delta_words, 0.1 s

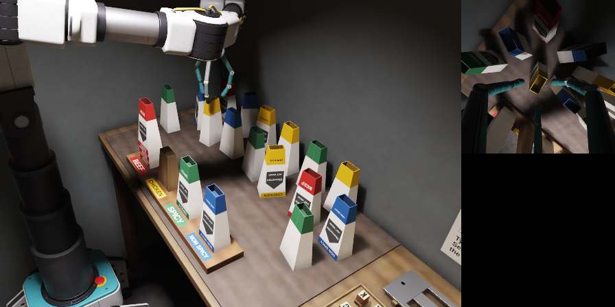R -45 621 1224, -1 100 -1, 74 0 -67, 69, tips 0 -41 199, 35 20 199, -35 20 199. Base. Camera 1616, 2 58 82, 100 -3 0

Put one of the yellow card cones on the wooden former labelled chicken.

R right 7 down 2 away 6 tipaway 0 open 1t500500500i500500500m500499500 B500500500
